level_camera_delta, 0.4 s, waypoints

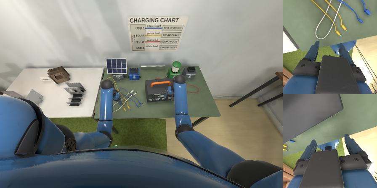R 243 739 430, 0 100 0, 99 0 -17, 94. L -204 748 400, 4 100 1, 92 -4 -39, 69. Base. Camera 898, 0 84 54, 100 0 0

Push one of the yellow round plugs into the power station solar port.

R500500500 L526522511502565487460
